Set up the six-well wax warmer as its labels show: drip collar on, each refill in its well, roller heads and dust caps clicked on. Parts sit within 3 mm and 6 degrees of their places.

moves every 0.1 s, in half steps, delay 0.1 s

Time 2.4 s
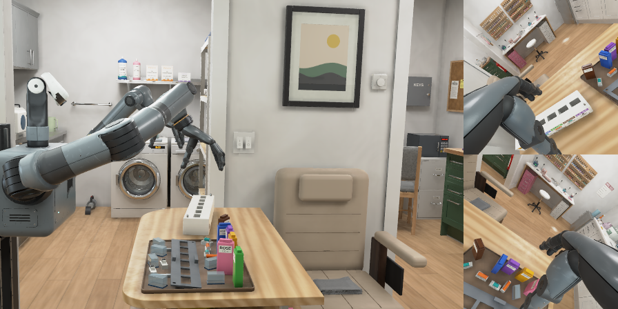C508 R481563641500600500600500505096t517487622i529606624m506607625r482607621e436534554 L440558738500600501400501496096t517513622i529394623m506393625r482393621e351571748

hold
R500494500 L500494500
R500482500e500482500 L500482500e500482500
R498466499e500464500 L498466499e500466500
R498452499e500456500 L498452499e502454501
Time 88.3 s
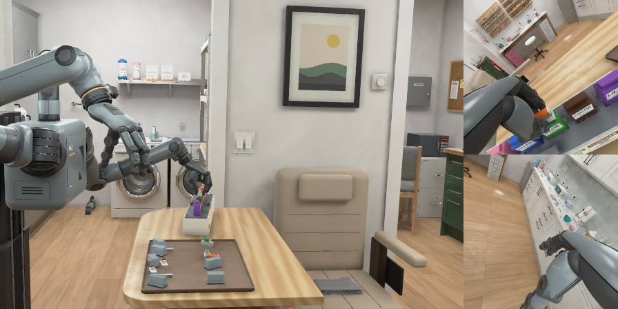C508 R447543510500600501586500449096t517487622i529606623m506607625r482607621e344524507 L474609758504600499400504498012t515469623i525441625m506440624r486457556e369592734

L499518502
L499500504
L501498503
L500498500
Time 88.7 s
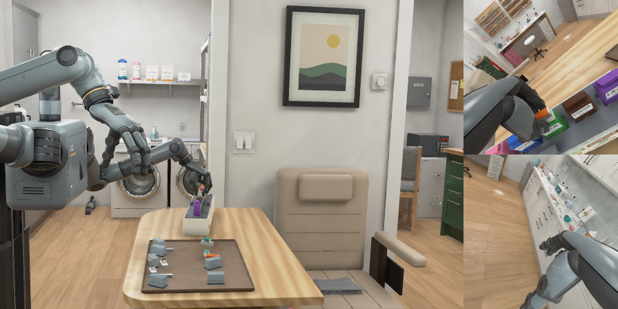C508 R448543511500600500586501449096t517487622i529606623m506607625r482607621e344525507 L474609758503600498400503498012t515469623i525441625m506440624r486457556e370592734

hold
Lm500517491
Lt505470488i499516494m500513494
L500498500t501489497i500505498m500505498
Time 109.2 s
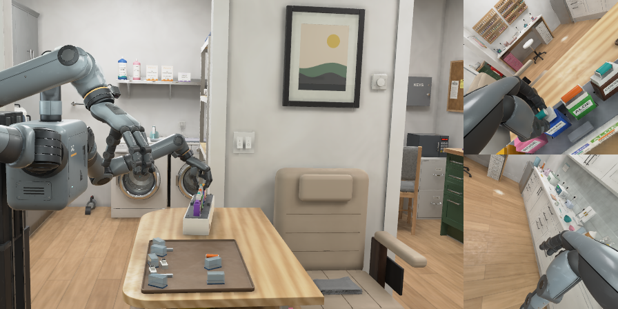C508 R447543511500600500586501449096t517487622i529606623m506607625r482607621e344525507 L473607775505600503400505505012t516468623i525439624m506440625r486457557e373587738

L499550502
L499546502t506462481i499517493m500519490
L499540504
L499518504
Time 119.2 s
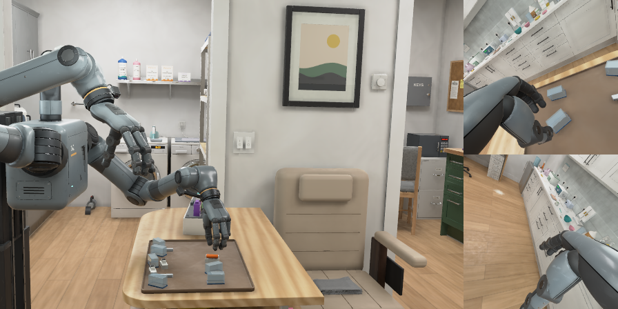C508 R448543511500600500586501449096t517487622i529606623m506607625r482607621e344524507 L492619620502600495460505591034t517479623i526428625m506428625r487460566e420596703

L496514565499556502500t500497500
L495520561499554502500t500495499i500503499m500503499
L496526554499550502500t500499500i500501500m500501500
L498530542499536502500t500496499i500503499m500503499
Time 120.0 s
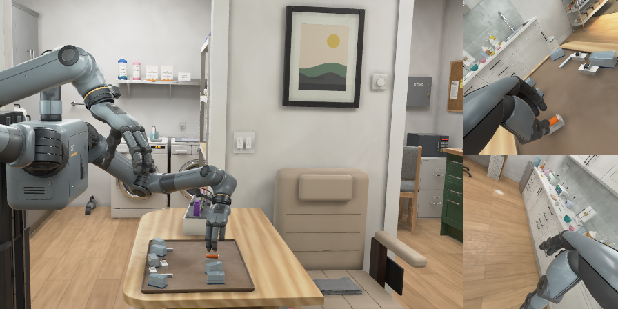C508 R448543511500600500586501449096t517487622i529606623m506607625r482607621e344524507 L491628636498600495510505599023t517473623i525433625m506433624r487460566e422591708

L500500500
L500504500
L499520502
L499538502501500498500
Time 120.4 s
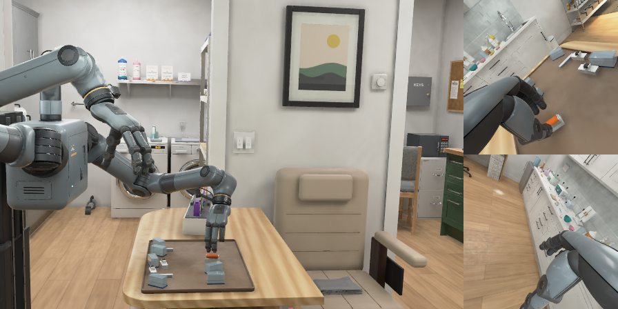C508 R448543511500600500586501449096t517487622i529606623m506607625r482607621e344524507 L491630637498600495510505599028t517475624i526431625m506431624r487460567e422591708

L500544500
L500540500
L499526502
hold
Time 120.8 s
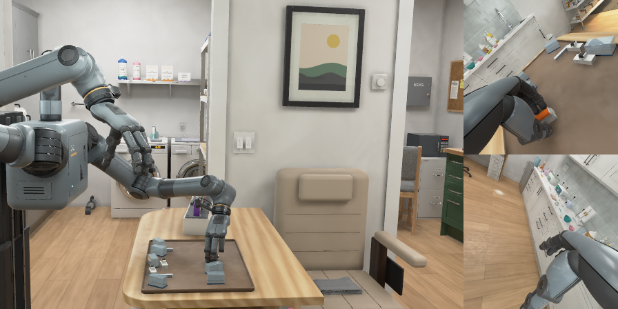C508 R448543511500600500586501449096t517487622i529606623m506607625r482607621e344524507 L491637637499600496510505599028t517476624i526431625m506431624r487460567e421593706

hold
Lt500493500i500505500m500505500
L500504500
Li500505500m500505500
L499504497500500500500t500492499i499505500m500505500
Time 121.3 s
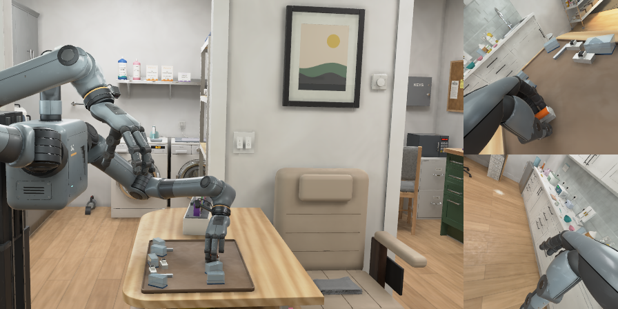C508 R448543511500600500586500449096t517487622i529606623m506607625r482607621e344524507 L491637637499600496510504599022t517474624i525435625m506435624r487460567e421593707

Lt500492499i500505500m500505500
Lt500491499i499505500m500505500
Lt500496499m500505500
L501500498t501487496i500505498m500503498r500500499
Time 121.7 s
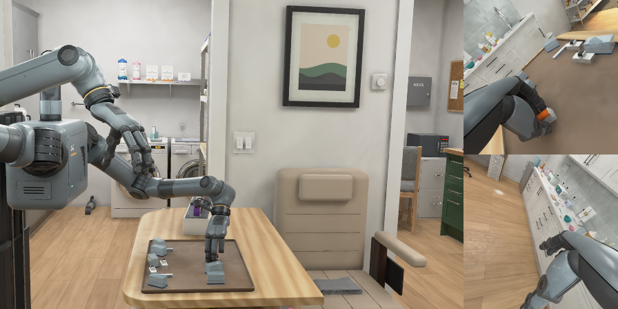C508 R448543511500600500586500449096t517487622i529606623m506607625r482607621e344524507 L490637637500600497510504599016t517472625i525440625m506440625r487460567e421593707

L500480500t502477493i499509497m500507496r500500497
L500452506500498500500t503470489i499512495m500511494
L497422525500492500500t503472490i499513495r500500497
L494408547500486500500i499515495m500513494r500500497
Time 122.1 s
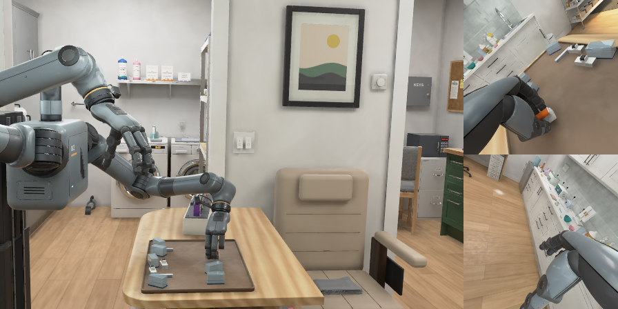C508 R448543510499600500586501449096t517487622i529606623m506607625r482607621e344524507 L491630638499600496508504600012t516469624i525440625m506440624r487460564e421591710

L491412576500480500500r500500497
L490426601499474502500r500500497
L488446616499468502500
L487462624500466500500t504472489i499514494r500499497e435492560
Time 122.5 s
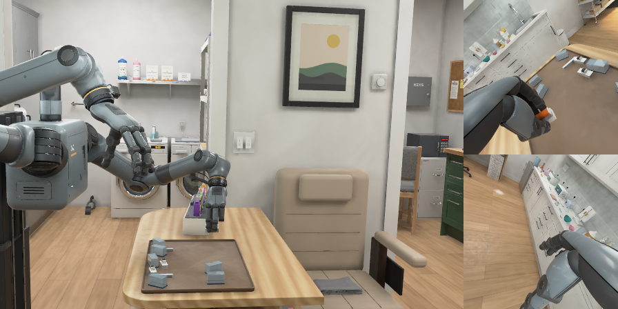C508 R448543511499600500586501449096t517487622i529606623m506607625r482607621e344524507 L489612656500600496491504600012t516469624i525440625m506440624r487459560e412587723

L488472629500464500500
L488478629500464500500
L488480629499466502500r500499498
L488480629501466503500
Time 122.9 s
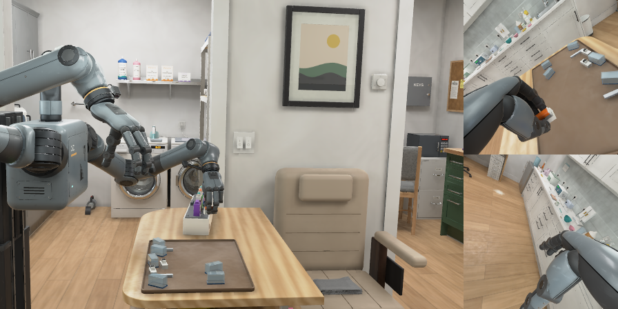C508 R448543511500600500586501449096t517487622i529606623m506607625r482607621e344525507 L486607685502600496464504593012t516469624i525440625m506440624r487459558e397584734

L488480627502464501500
L488478627500464500500
L488478629500464500500
L488480629502464501500
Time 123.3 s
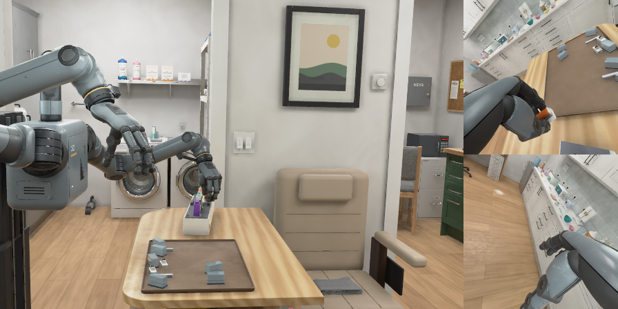C508 R448543511500600500586501449096t517487622i529606623m506607625r482607621e344525507 L483602713502600496440504580012t516469624i525440625m506440624r486458556e385580740

L488480629502466501500
L488480629502466501500t505473490r500499500
L488480629500464500500
L488478629500464500500
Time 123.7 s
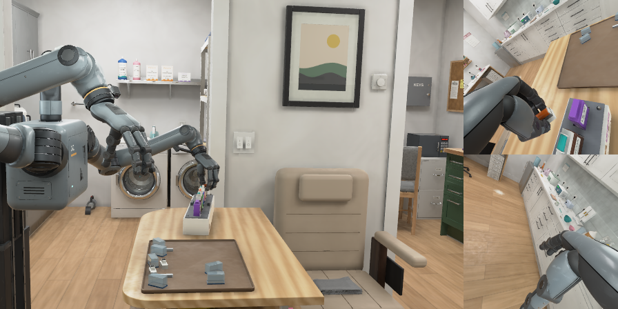C508 R448543511500600500586501449096t517487622i529606623m506607625r482607621e344525507 L480598742503600497421504561012t516469624i525440625m506440624r486457556e380576743

L488478629502464501500
L490478627502464501500
L490480627502464501500
L488482629502464501500
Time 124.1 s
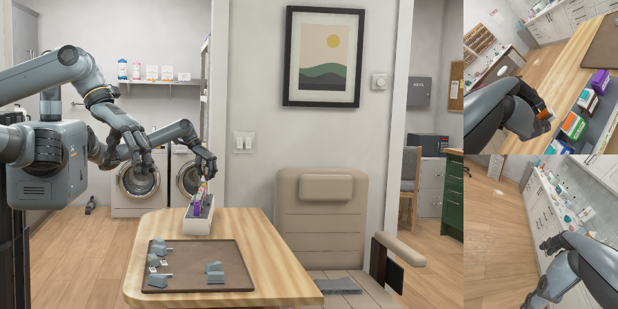C508 R448543511500600500586501449096t517487622i529606623m506607625r482607621e344525507 L478593771503600498407504537012t517469624i525440625m506440624r486457556e381570745

L488492629500464500500
L488506627502464501500
L492532613502468501500
L494552590503476499500
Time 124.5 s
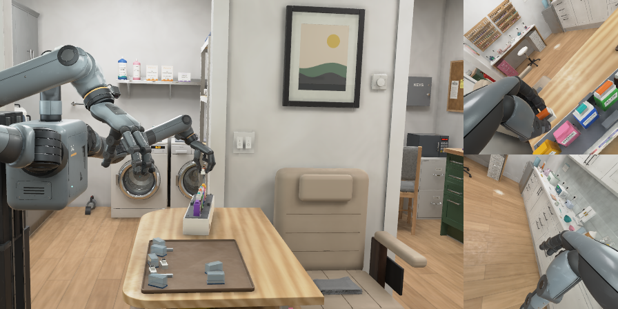C508 R448543511500600500586500449096t517487622i529606623m506607625r482607621e344525507 L475593799503600498401503511012t517469624i525440625m506440624r486457556e389563745

L498558553503486499500
L500552522502492501500
L502530505
hold
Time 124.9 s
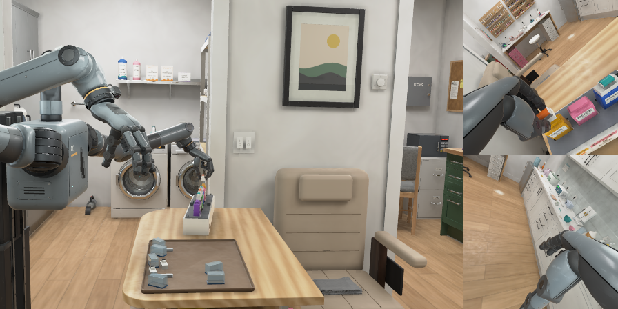C508 R448543511500600500586501449096t517487622i529606623m506607625r482607621e344525507 L474604809503600498400503501012t517469624i525440625m506440624r486457556e394564744

L501500498
hold
Lt504469487i499517493m500515493
L503508499502502501500t505462482i498520491m500518490
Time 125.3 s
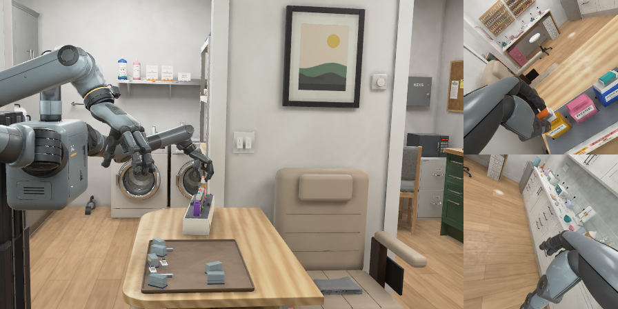C508 R448543511500600500586501449096t517487622i529606623m506607625r482607621e344525507 L474604809503600499400503501012t517469624i525440625m506440624r486457556e394564744

L503514499503504499500t506461481i498521491
L501516498m500518490
L501514498
L500520500
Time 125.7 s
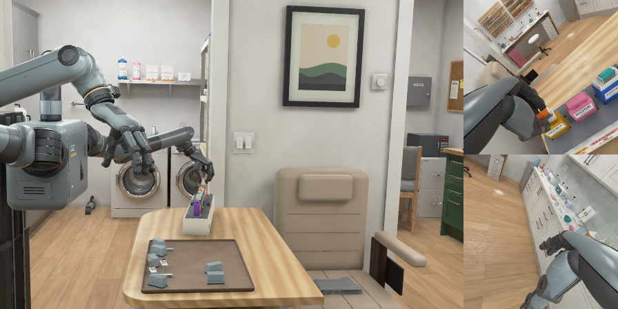C508 R448543511499600500586501449096t517487622i529606623m506607625r482607621e344525507 L475607809504600500400504503012t517469624i525440625m506441624r486457556e394565744

L500530500
L500540500
L499548502
L499546502t505461480i498520491m500518491
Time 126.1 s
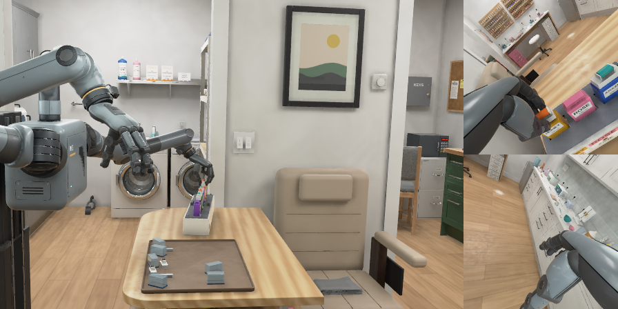C508 R447543510500600501586501449096t517487622i529606623m506607625r482607621e344525507 L474610808505600501400505503011t517468624i525440625m506441624r486457556e395566743

L501536503
L499518502
L499500502
L501498503
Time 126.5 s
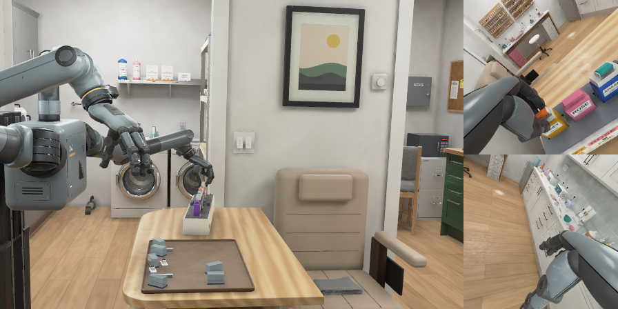C508 R447543510500600501586501449096t517487622i529606623m506607625r482607621e344525507 L474610808504600501400504503012t516468623i525440624m506440624r486457556e394566743

L499500502
hold
hold
hold
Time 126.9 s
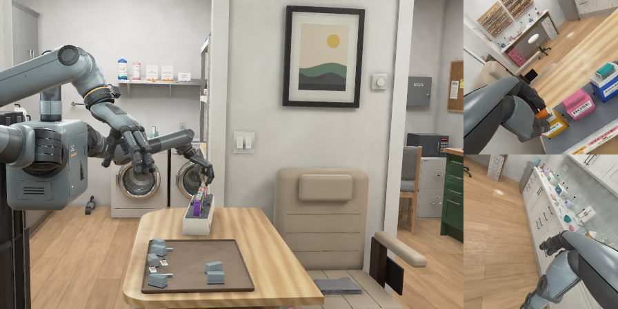C508 R448543510500600500586501449096t517487622i529606623m506607625r482607621e344525507 L474609809504600500400504503012t516468623i525440624m506440624r486457556e394566743

Lt505469487i499515494m500514493
Lt501489497i500505498m500505498
Lt500501500i500499500m500499500
L500496500t500501500i500499500m500499500
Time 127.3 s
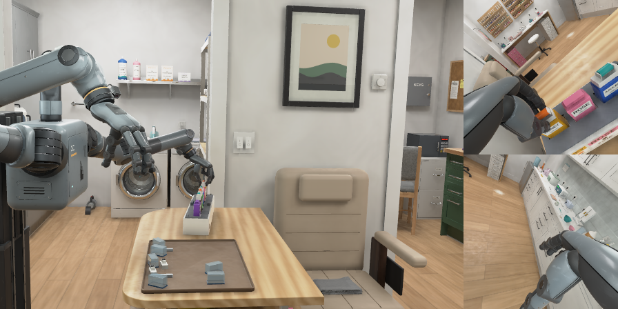C508 R448543511500600500586501449096t517487622i529606623m506607625r482607621e344525507 L475609809504600500400504503013t516469624i525440624m506440624r486457556e394566743

L500478500t500501500i500498500m500498500
L498456495500504500500t500501500i500498500m500498500
L495432474500512500500t500505500i501495500m500495500r500501502
L490420449500522500500t500509500i501490500m500490500r500501505e460486514
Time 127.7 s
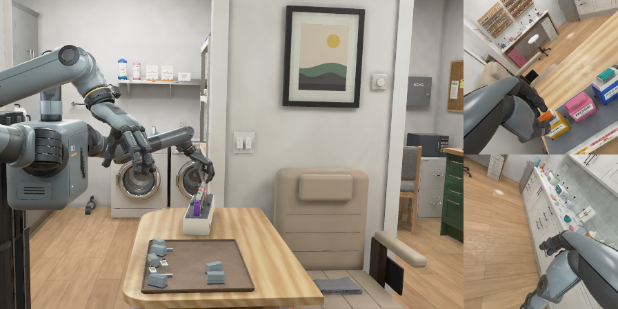C508 R448543511499600500586501449096t517487622i529606623m506607625r482607621e344525507 L474603808504600500400504505018t516471624i525437625m506437624r486457556e392564745

L486436417500536500500t501507500i501492500m500492500r500501505
L481462391500546500500r500501505
L479490380499552502500r500501505
L480510378497556501500r500501504
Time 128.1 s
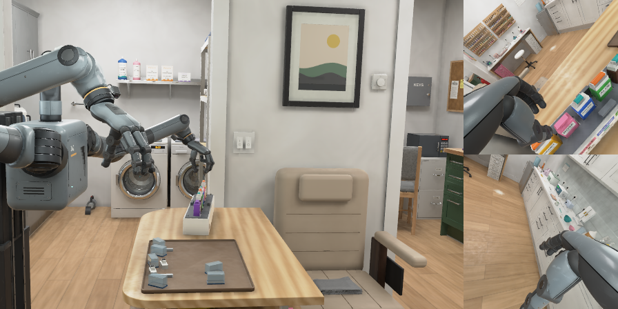C508 R448543511499600500586501449096t517487622i529606623m506607625r482607621e344525507 L471591788504600500406503533034t517479624i526428625m506428624r487459562e380567746

L480522376497556501500r500501503
L480526376497554501500t500499500
L478526377497554501500
L478526377498554499500r500500501
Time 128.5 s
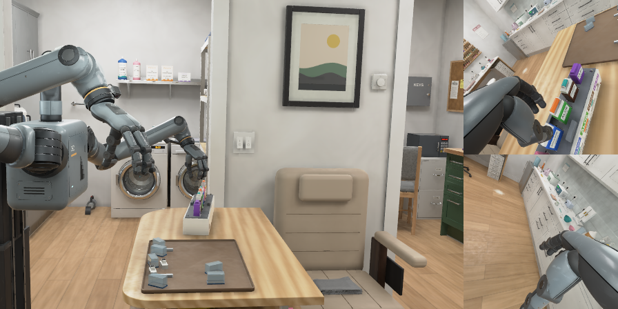C508 R448543511499600500586501449096t517487622i529606623m506607625r482607621e344525507 L466595761503600499426503568034t517479624i526428625m506428624r487460566e374575744

L478526377497554501500e488522491
L480526378497554501500e497518492
L480526378497554501500e504518491
L480526376497554501500
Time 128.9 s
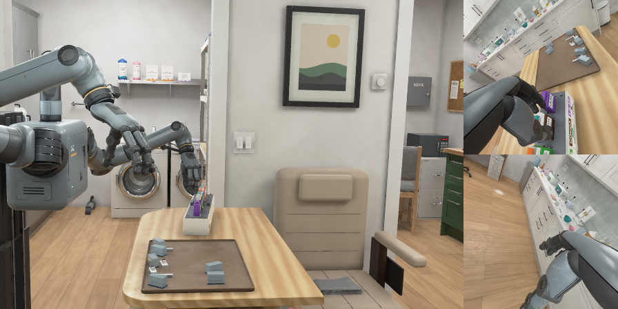C508 R448543511499600500586501449096t517487622i529606623m506607625r482607621e344525507 L462601735502600498459503591033t517478624i526428625m506428624r487460567e373579742

L480526378497554501500
L480526378497554501500
L480526378497552501500
L480524378497552501500e536492501
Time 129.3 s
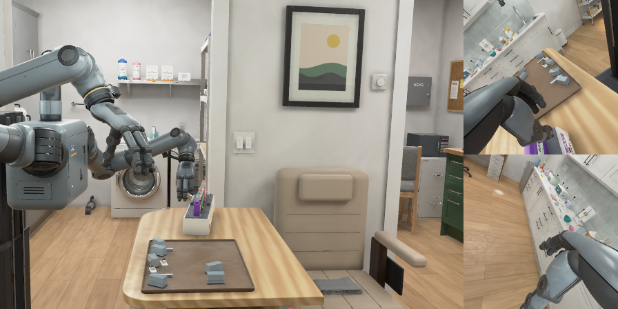C508 R448543511500600500586501449096t517487622i529606623m506607625r482607621e344524507 L457606708500600497499503600033t517478624i526428625m506428624r487460567e378583740

L480524378497552501500e545488501
L479524380498552499500
L481524380498552499500
L481524379500552500500e578506471
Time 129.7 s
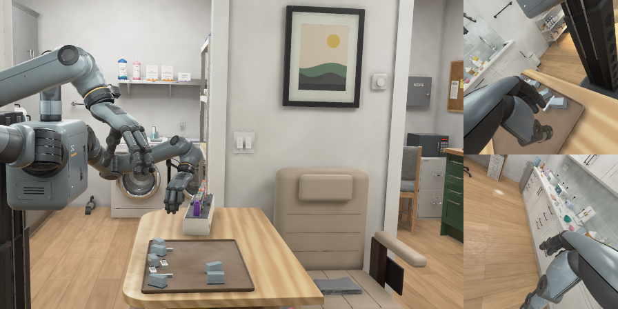C508 R448543511500600500586500449096t517487622i529606623m506607625r482607621e344525507 L452612681498600497538504592033t517478624i526428625m506428624r487460567e390584737

L481524379500552500500e583504464
L481526380497552501500e588506453
L481526380497552501500e590508441
L482526383500550500500e592500431
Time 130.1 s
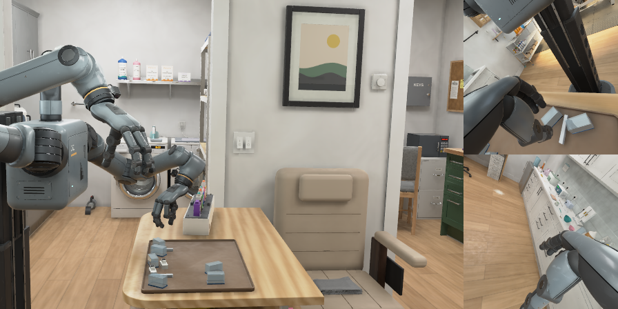C508 R448543511500600500586500449096t517487622i529606623m506607625r482607621e344525507 L448617653496600497572504569033t517478624i526428625m506428624r487460567e410585727

L481530389500546500500e583498425
L483532403498542499500e564504424
L488532433498530499500
L492528460500518500500
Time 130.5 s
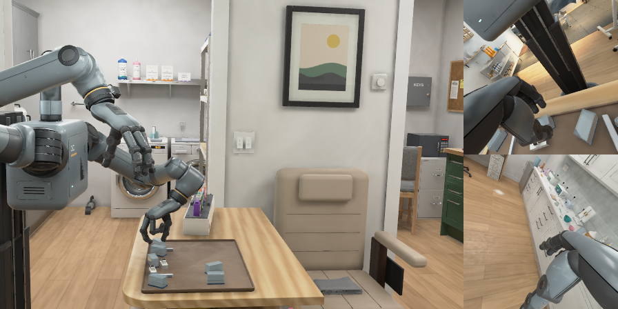C508 R448543510499600500586501449096t517487622i529606623m506607625r482607621e344524507 L444624630496600499591504541033t517478624i526428625m506428624r487460567e425585711

L496516483
L500504496
hold
hold
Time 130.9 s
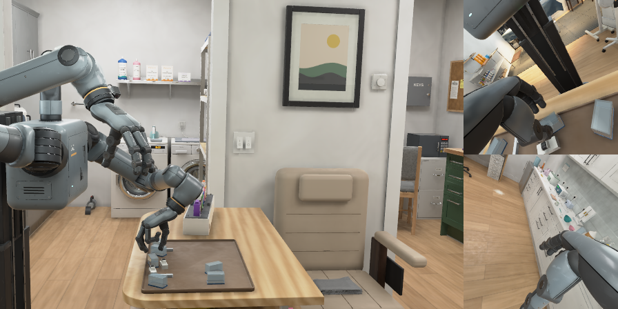C508 R448543511500600500586501449096t517487622i529606623m506607625r482607621e344524507 L443627627496600499593504536033t517478624i526428625m506428624r487460567e426586708

L497514503496500499500
L496530505
L498534506497500501500
L499532504
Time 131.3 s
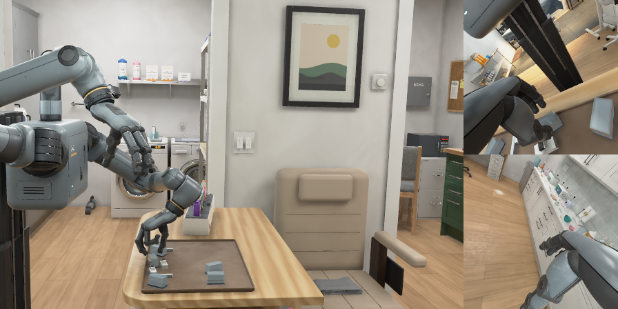C508 R448543511500600500586501449096t517487622i529606623m506607625r482607621e344524507 L443631627496600498593505536033t517478624i526428625m506428624r487460567e424588709

L500520500
L500506500
hold
hold
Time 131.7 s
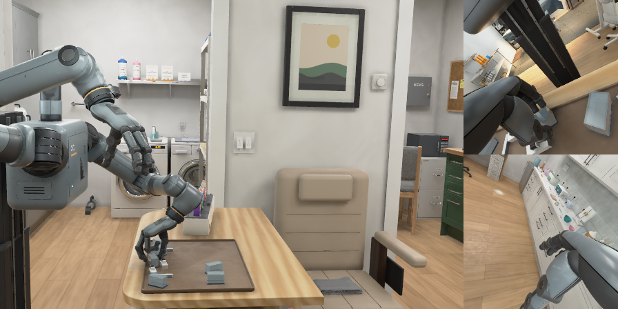C508 R448543511500600500586501449096t517487622i529606623m506607625r482607621e344524507 L443634628495600497593505536033t517478624i526428625m506428624r487460567e423589709

L500500500t500497500i500502500m500503500
L500502500t500494500i500505500m500505500
L500500500
Lt500495500i500505500m500505500
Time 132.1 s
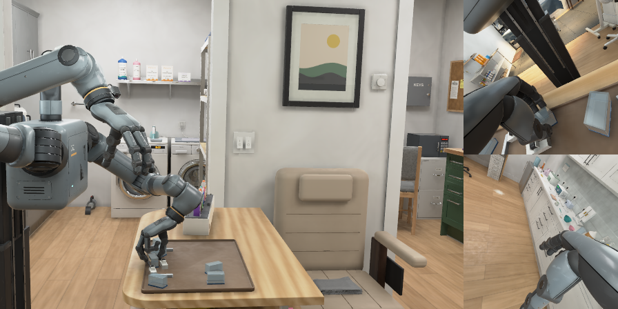C508 R448543511500600500586501449096t517487622i529606623m506607625r482607621e344524507 L443635628496600497593505536025t517474624i525432625m506432624r487460567e423589709

Lt500496500i500505500m500505500
Lt500500499i500505500m500505500
Lt500495498i500502499m500502499
L500496500t501484495i500505498m500505497r500500497
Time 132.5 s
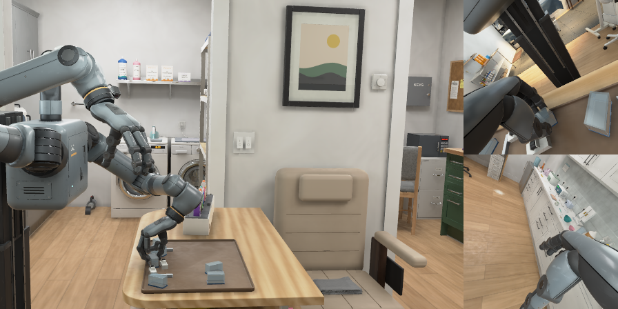C508 R448543511500600500586501449096t517487622i529606623m506607625r482607621e344524507 L443634628496600497593505536021t517474624i525436625m506436625r487460567e423589709

L500476500t503474492i499509497m500508496
L505454504t503474491i499511496m500511495r500500497
L528446528i499512496r500500497e517460522
L553452556m500512495r500500497e522442532
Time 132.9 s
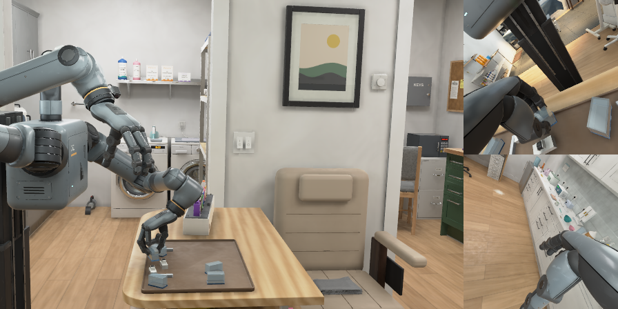C508 R448543510500600500586501449096t517487622i529606623m506607625r482607621e344524507 L445626630496600497593505536018t517470623i525435624m506435624r487460563e425585711

L570478573r500500497e519436533
L573504576r500500497e512450524
L554522558
L530528533r500499497
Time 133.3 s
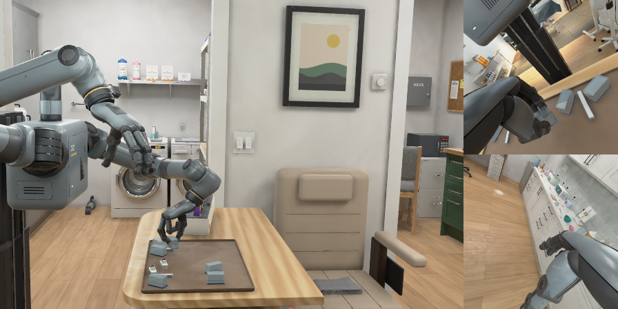C508 R448543511500600500586501449096t517487622i529606623m506607625r482607621e344524507 L459626645495600497593505536018t517470623i525435624m506435624r487460560e428575717

L512520513503502499500
hold
L500500500r500499499
hold
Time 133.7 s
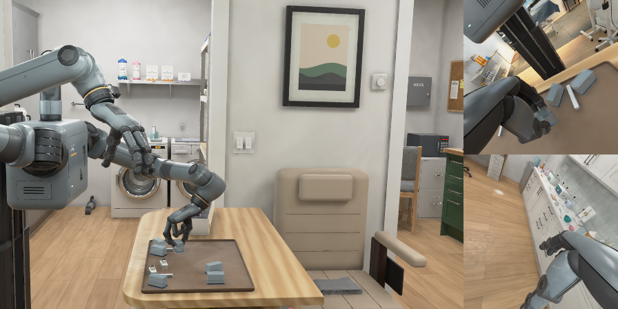C508 R448543511500600500586501449096t517487622i529606623m506607625r482607621e344524507 L461628647496600498593505535018t517470623i525435624m506435624r487458557e428575716

L500502500
L497516501497500501500
L497530501495500502500
L497534501
L500528500
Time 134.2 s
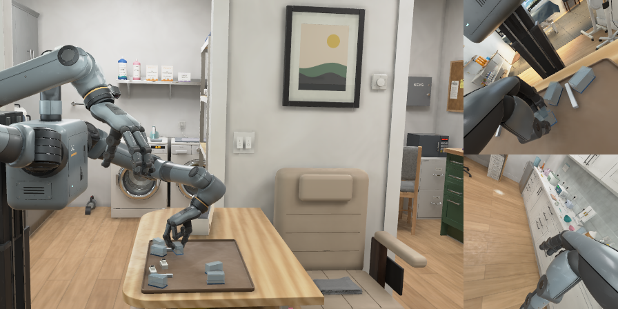C508 R448543511500600500586501449096t517487622i529606623m506607625r482607621e344524507 L461633647495600496593506535018t517470623i525435624m506435624r487458557e427578716

L500514500499500502500
hold
hold
Lt502482494i499509497m500509496
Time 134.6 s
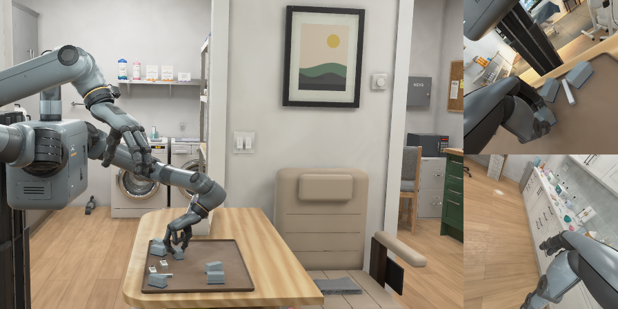C508 R448543511500600500586501449096t517487622i529606623m506607625r482607621e344524507 L461635647494600496593507535021t517472623i525434624m506434624r487458557e427578715

Lt501494498i500503499m500503499
Lt500501500i500499500m500499500
Lt500501500i500499500m500499500
Lt500501500i500498500m500498500
Lt500502500i500498500m500498500
Lt500506500i501494500m500494500r500501501
Lt500512500i501490500m500490500r500501505
Lt500509500i501492500
L500494500r500501506
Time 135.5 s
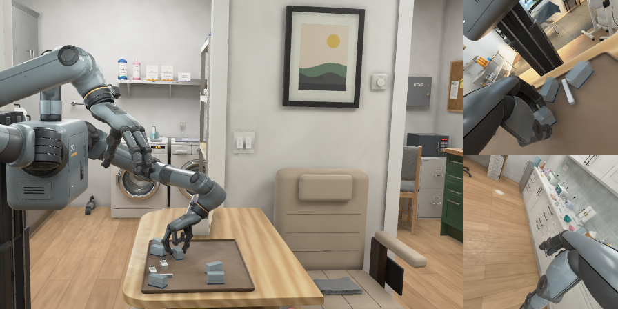C508 R448543511500600500586501449096t517487622i529606623m506607625r482607621e344524507 L461636647494600496593507535038t516480623i526426624m506426624r487459560e426578715

L500476500r500501505
L500456500r500501504
L500448500
L498450499r500500501
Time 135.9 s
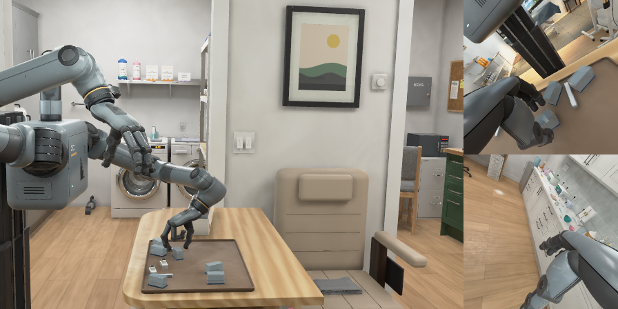C508 R448543511499600500586501449096t517487622i529606623m506607625r482607621e344524507 L461629647494600496593507535044t516483623i526423624m506423624r487460566e427576716

L500468500
hold
hold
hold
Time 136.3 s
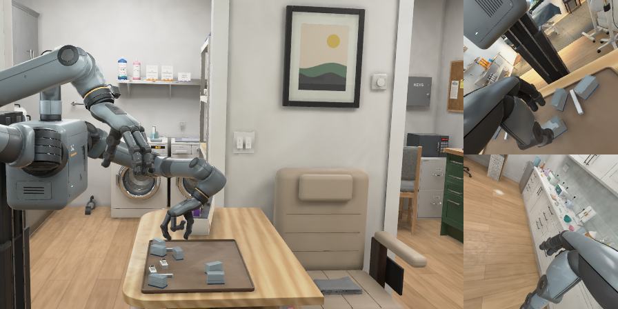C508 R448543511500600500586501449096t517487622i529606623m506607625r482607621e344524507 L461623647494600496593507535044t516483623i526423624m506423624r487460566e427574717

hold
hold
L497482492t500495500i500504500m500505500e509478504
L494468478e516462502
L484480448501504498500i500504500e523480481
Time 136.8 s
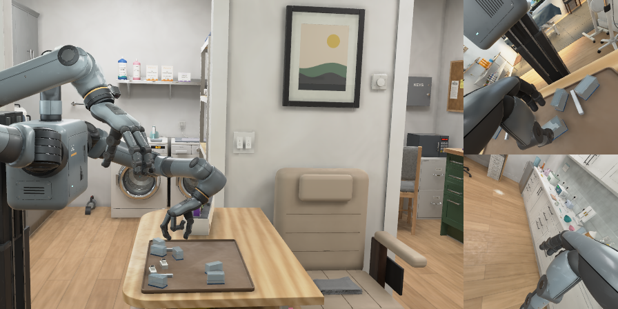C508 R448543511500600500586501449096t517487622i529606623m506607625r482607621e344524507 L460621646494600496593507535039t516481623i526425624m506425624r487460566e429570717

L473502421503506497500t500497500i500504500m500504500e525508458
L469522410503506497500t500497500e526520446
L470534417503506499500i500503500e521520446
L480536442501504498500t501498500i500501500
